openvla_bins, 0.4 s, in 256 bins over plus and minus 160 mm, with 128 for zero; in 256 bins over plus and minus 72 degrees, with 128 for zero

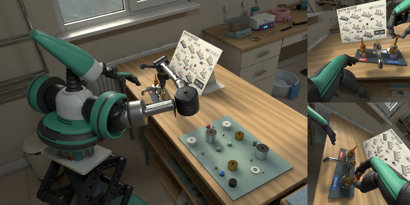R 51 -100 1494, 8 81 58, 12 -59 80, 15, tips 15 29 124, 24 59 126, 6 60 126, -10 43 56, -22 42 51. L -134 -87 1615, 44 86 26, -69 51 -51, 96, tips 15 12 123, 21 -106 124, 4 -106 125, -13 -107 122, -28 -104 102. Base. Camera 927, -10 -81 -58

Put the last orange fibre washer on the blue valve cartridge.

128 132 131 128 128 128 2 128 128 128 128 128 128 128 128 128 128 128 128 128 128 128 128 128 128 128 128 128 255 128 128 128 128 128 128 128 128 128 128 128 128 128 128 128 128 128 128
